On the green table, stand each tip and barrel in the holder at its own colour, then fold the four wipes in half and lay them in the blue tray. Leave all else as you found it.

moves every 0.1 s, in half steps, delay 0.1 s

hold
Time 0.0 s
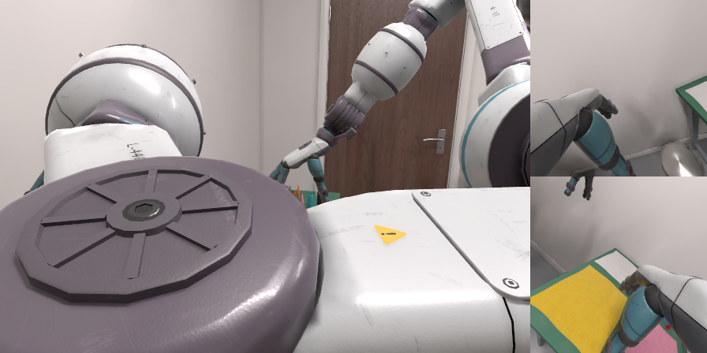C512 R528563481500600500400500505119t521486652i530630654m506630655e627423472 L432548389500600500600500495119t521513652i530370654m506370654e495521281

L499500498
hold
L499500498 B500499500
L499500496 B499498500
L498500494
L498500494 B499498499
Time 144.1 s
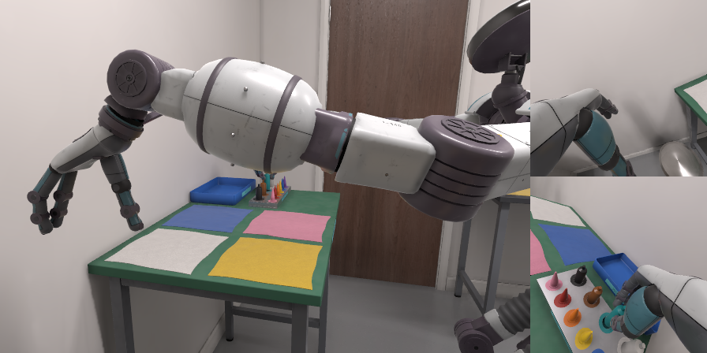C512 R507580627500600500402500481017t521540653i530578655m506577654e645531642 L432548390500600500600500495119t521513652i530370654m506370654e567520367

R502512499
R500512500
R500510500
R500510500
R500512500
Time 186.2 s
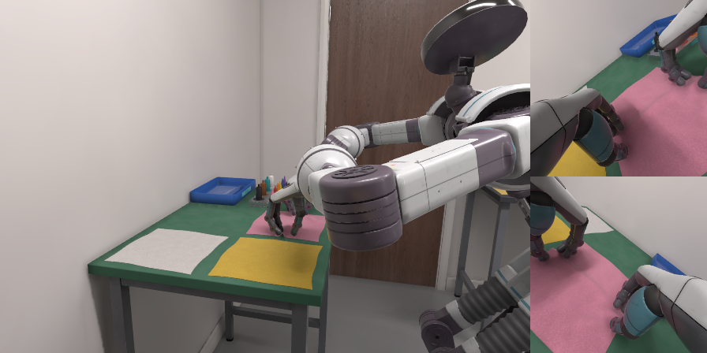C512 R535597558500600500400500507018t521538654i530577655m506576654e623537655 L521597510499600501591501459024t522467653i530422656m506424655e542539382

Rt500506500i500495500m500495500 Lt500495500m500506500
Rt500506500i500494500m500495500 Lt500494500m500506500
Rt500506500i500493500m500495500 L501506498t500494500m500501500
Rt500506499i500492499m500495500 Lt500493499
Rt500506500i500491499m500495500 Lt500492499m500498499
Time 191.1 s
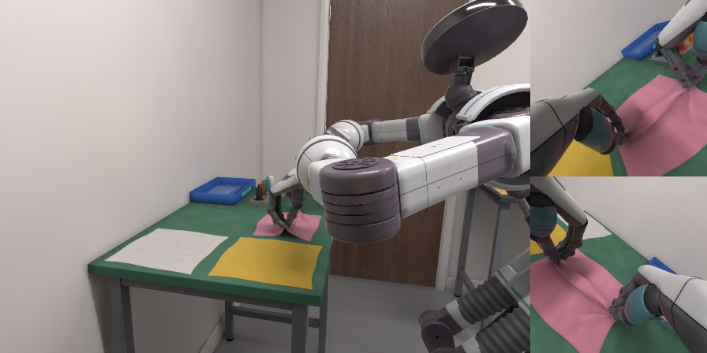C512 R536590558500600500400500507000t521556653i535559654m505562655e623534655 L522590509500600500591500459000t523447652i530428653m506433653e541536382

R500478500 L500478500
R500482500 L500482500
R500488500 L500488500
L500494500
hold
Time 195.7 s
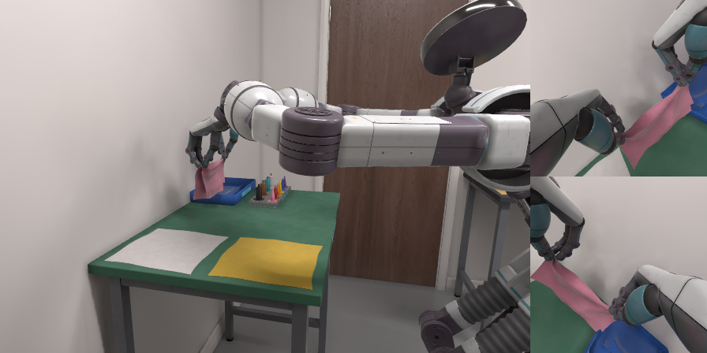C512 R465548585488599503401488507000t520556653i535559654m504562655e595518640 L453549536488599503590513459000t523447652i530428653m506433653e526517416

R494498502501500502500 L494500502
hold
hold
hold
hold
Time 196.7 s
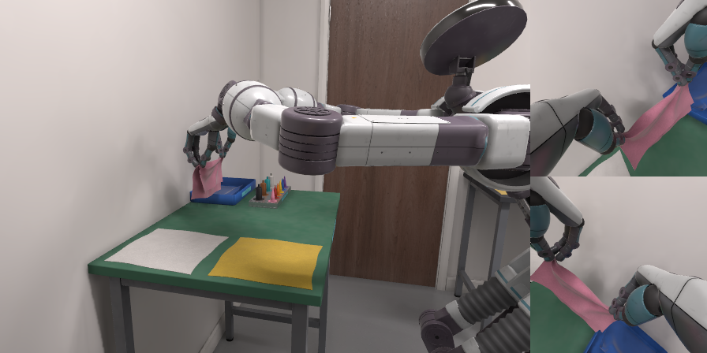C512 R463548586487599504401487507000t520556653i535559654m504562655e595518640 L452549536487599503590513459000t523447652i530428653m506433653e526517417

hold
hold
hold
hold
hold
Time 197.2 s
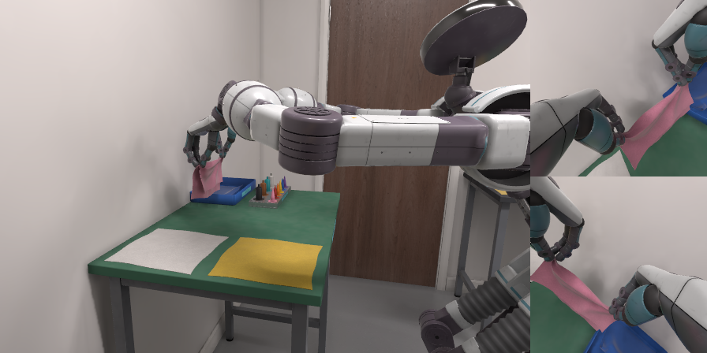C512 R463548586487599504401487507000t520556653i535559654m504562655e595518640 L452549536487599503590513459000t523447652i530428653m506433653e526517417

hold
R501500504 L501500504
R502500508 L503498510
R504500515 L504498515
R508500521 L505500519
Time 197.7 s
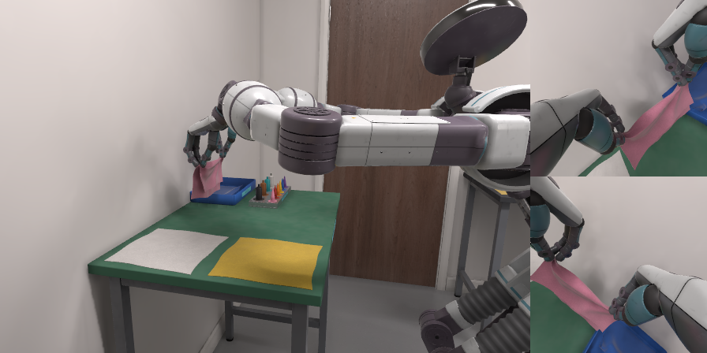C512 R463548586487599504401487507000t520556653i535559654m504562655e595518640 L452548537487599503590513459000t523447652i530428653m506433653e526517418

R509500525 L507500525
R508500529 L510500528
R509500535 L511498534
R513500540e523496516 L513500540
R515500546e532496520 L513500546
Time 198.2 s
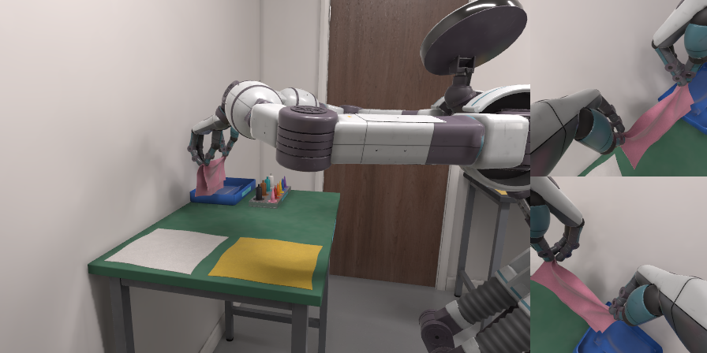C512 R465547593487599504401487507000t520556653i535559654m504562655e599519643 L454548544487599504590513459000t523447652i530428653m506433653e524516424

R516500550e532502520 L516500552501500502500
R517500553501502502500e531502521 L517498553
R517502555e535502522 L517502553
R515496556 L515498556
R517496555 L518496557
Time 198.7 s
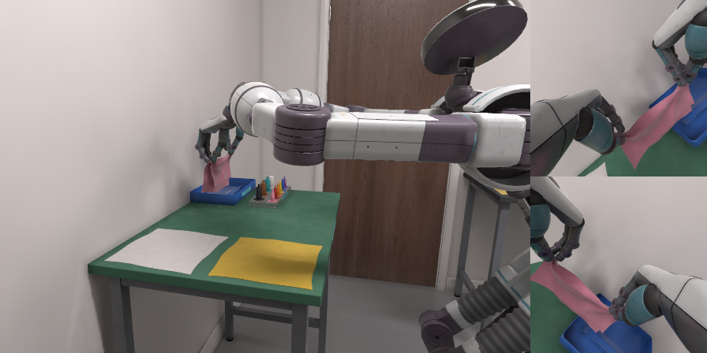C512 R470548607486599504401486508000t520556653i535559654m504562655e607518649 L458548558487599504590513459000t523447652i530428653m506433653e523515435

R517502555 L519502555
R515498556 L517498555
R518500557 L515500556
R517500555e529498515 L517500555
R517500555e526496513 L517498555
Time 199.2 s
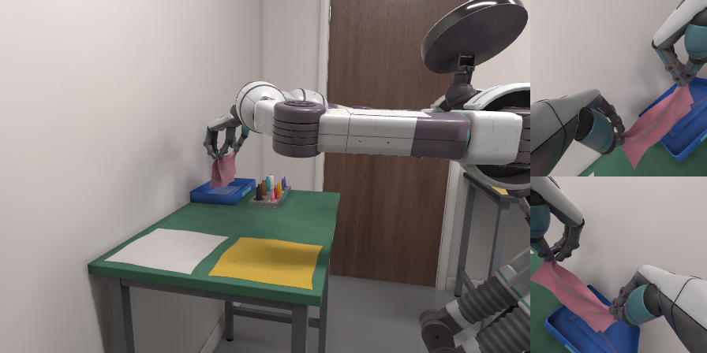C512 R474547621486599504401486507000t520556653i535559654m504562655e615519653 L462548571487599504590514459000t523447652i530428653m506433653e523513449

R517498555e528498513 L517498555501500502500
R517498555e526500512 L517496555
R517498555e524500510 L517498555
R516500552e524500510 L516500552
R515502548 L515502548
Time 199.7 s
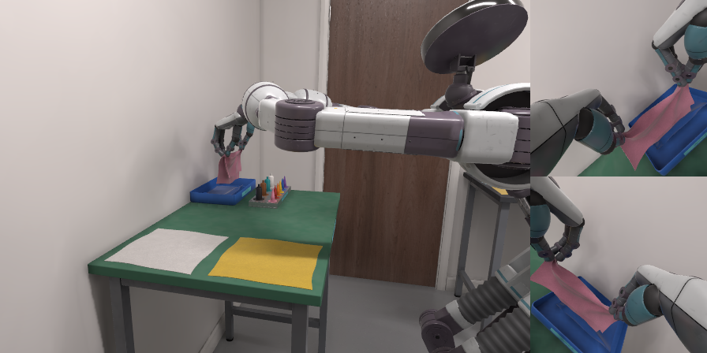C512 R479547637487599504401486507000t520556653i535559654m504562655e622519656 L467548588486599504590514459000t523447652i530428653m506433653e525512463

R514508538 L513508540
R512512530501500502500 L513510532
R512520522 L512520520
R510524514 L512524515
R506524509 L507526511
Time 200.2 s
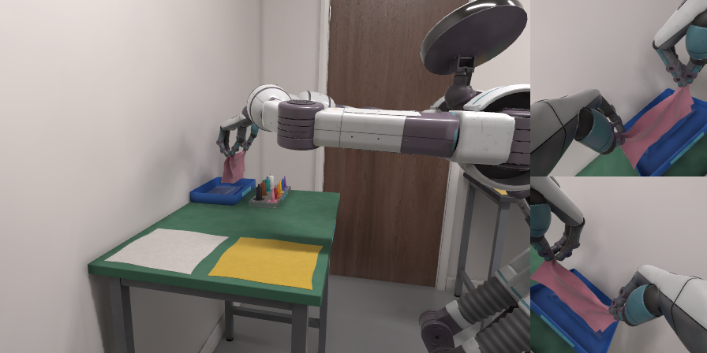C512 R483549647486599504401486507000t520556653i535559654m504562655e628520658 L471549597486599504590514459000t523447652i530428653m506433653e526513472

R504524507 L504526507
R503524503 L501524504
R501524502 L501522502
R498522501 L500522500
R498522501 L500524500
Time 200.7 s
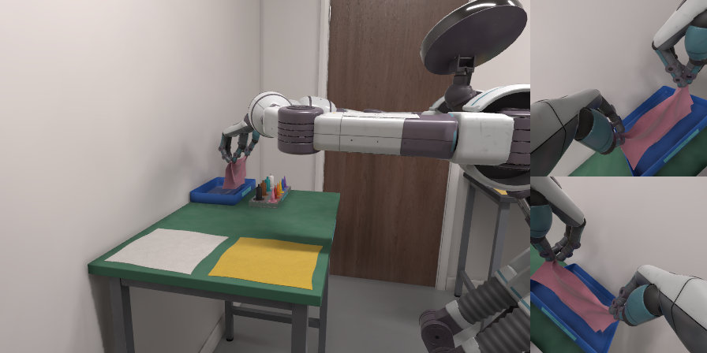C512 R484556648486599504401486507000t520556653i535559654m504562655e630523659 L472557600486599504590514459000t523447652i530428653m506433653e527516473

R498522501 L498522499
R498520501e500498500 L496520501
R498512501e500496500 L498512501
hold
hold
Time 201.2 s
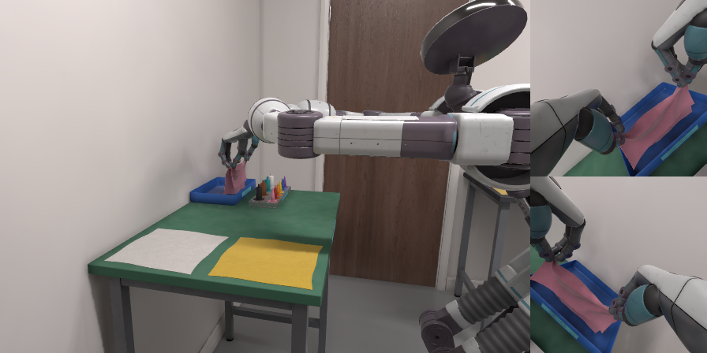C512 R483561649486599504401486507000t520556653i535559654m504562655e630524659 L472562600486599504590514459000t523447652i530428653m506433653e527519473

L500500500
hold
R498504501 L498504501
R494510502 L494510502501500502500
R488516503501500502500 L488516503
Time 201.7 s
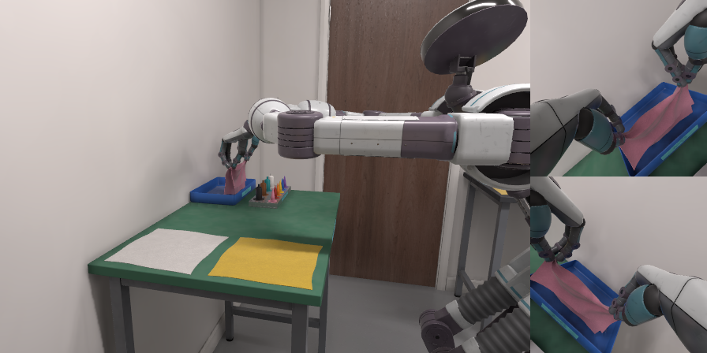C512 R483562649486599504401486507000t520556653i535559654m504562655e630524659 L472562600486599504590514459000t523447652i530428653m506433653e527519473

R485516504501500504500 L485516504501500504500t501480492
R483514505502500506500 L483512505
R483510505500500506500 L483510505502500506500
R483512505 L483512505
R483512505501500504500 L483514505501500504500
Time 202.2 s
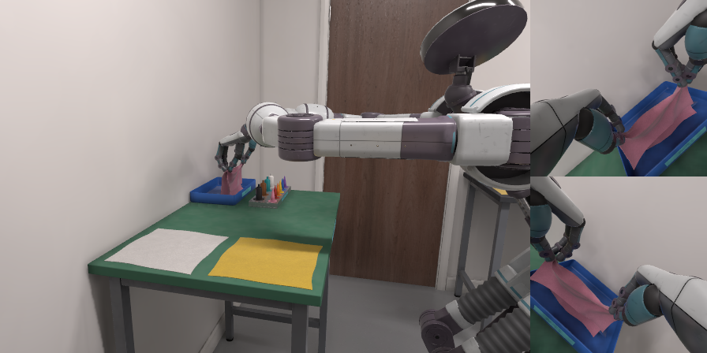C512 R479565650483598504402482507000t520556653i535559654m504562655e628526658 L467566601483598504590518459000t523446652i530427654m506433653e527521474

R483514505 L482514503501500504500
R483514505501502504500 L482514503501500504500
R483514505502500506500 L483514505501500504500
R485516504502500506500 L485516504502500506500
R485518504501500504500 L485518504
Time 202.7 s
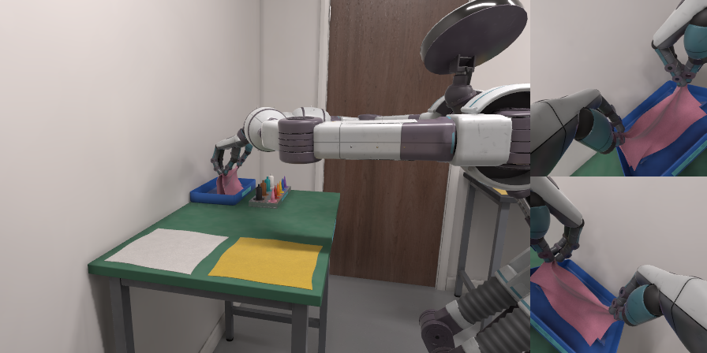C512 R475569651480598505402480508000t520556653i535559654m504562655e625528657 L463569602480598505589520459000t523446652i530427654m506433653e527523476

R485520504501500504500 L485518504501500504500
R485518504501500504500 L482518503501500504500
R485518504501500504500 L484518502501500504500
R485518504501500504500 L485516504502500506500
R485518504501500504500 L485518504
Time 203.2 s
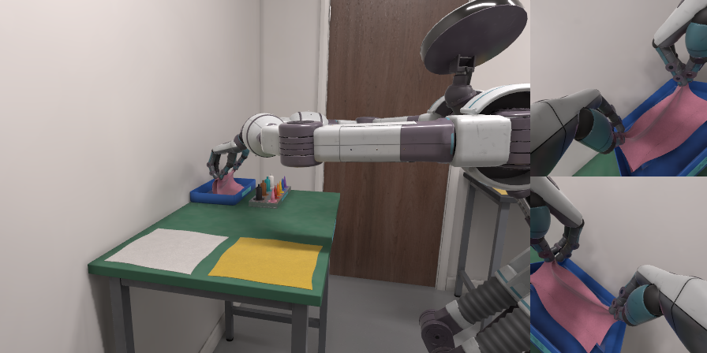C512 R470573652477597506403476507000t520557653i535559654m504562655e622531656 L458574603477597506588524460000t523446652i530427654m506433653e528526477

R485518504501500504500 L485518504501500504500
R483518505501502504500e490502494 L485518504501500504500
R485518504501502504500 L485518504501500504500
R484516502501500504500 L484518502501500504500
R485518504503500503500 L485518504501500504500
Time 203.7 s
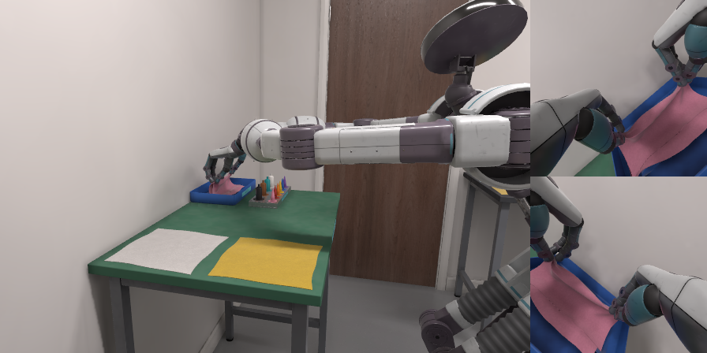C512 R465579653473596507404473507000t520557653i535559654m504562655e620533654 L454579604473596507587528460000t523446652i530427654m506433653e529528480

R485518504502500506500 L483518505501500504500
R485518504502500506500 L485518504502500506500
R486518504501500504500 L486518504
R486516504 L488516503
R488516503501500502500 L488516503502500501500
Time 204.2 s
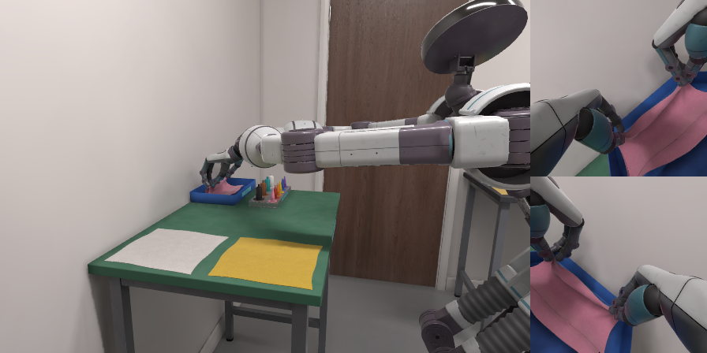C512 R462583654470595508405469507000t520557653i535559654m504562655e617536652 L450583605470595507586531460000t523446652i530427654m506433653e530531482

R488514503 L488516501501500504500
R488514503501500504500 L490516501501500504500
R490516503 L490512503
R492516502 L488514503501500502500
R490512503501500502500 L490514503501500502500
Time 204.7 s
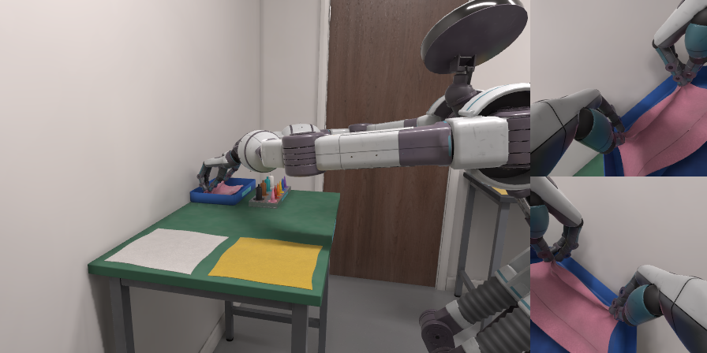C512 R458588655468594508406467506000t520557653i535559654m504562655e614538651 L446588606468594508586533460000t523446652i530427654m506433653e531534484

R493510504 L494512502501500502500
R494508502501500502500 L496508501501500502500
hold
hold
hold
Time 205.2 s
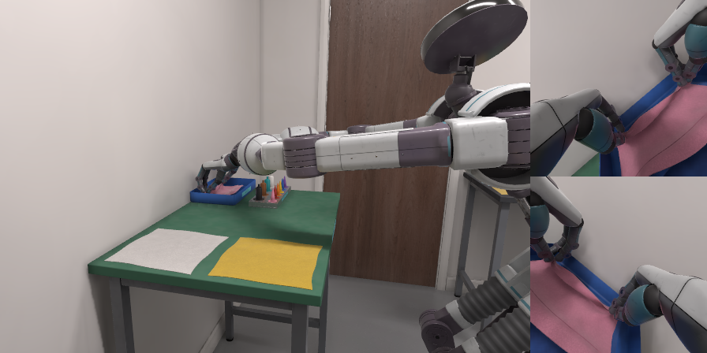C512 R456590656467594508406466506000t520557653i535559654m504562655e613540650 L444591607466594509585534460000t523446652i531427654m506433653e532535486

hold
R502504499 L500502500
R502506499 L502504499
R502506501 L504506499
R502506501 L503506497
R502506499502500499500 L501506498
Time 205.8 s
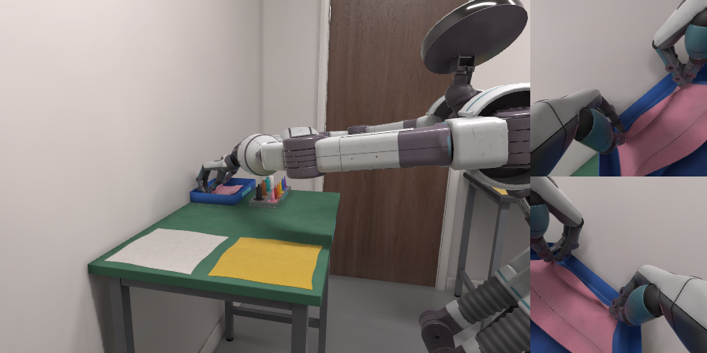C512 R457591656466594508406466506000t520557653i535559654m504562655e613540650 L445591606466594509585534460000t523446652i531427654m506433653e532535485

R502506499 L502506499
hold
hold
hold
Rt504521491i494487494m502492496 Li499512496
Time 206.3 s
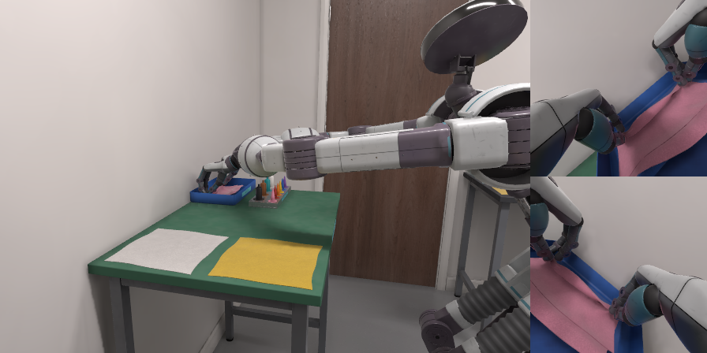C512 R457592656467594509406466506000t520557653i535559654m504562655e614540650 L445592606466594509585534460000t523446652i531427654m506433653e532536485

Rt503512494i495493496m502498497 Lt500489495i499508497m500501499
Rt502494499i497506500m501508499 Lt499504499i499501499m500494500
Rt504485501i500512500m501512500 Lt499515501i500495501m500490501
Rt504484502i500514501m500510500 Lt499516501i500494501m500490501
Rt503485502i499512501m500509500
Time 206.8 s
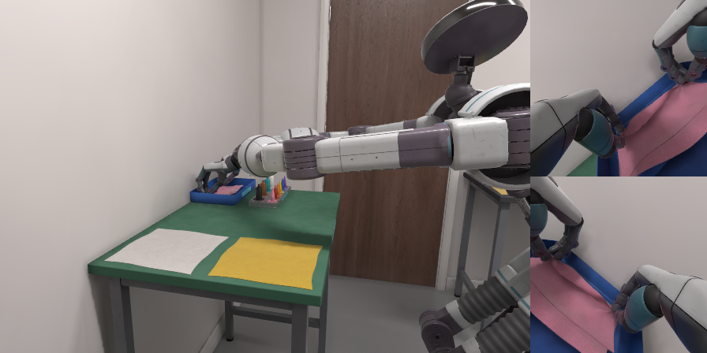C512 R457592656467594509406466506001t520549652i531569654m506571655e614540650 L445592606466594509585534460009t522454652i530425654m506425654e532536485

Ri499506500 Lt499505500m500498500
Lt500501500
hold
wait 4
R502494499 L502496499499500498500
R504488499499500498500 L504490499
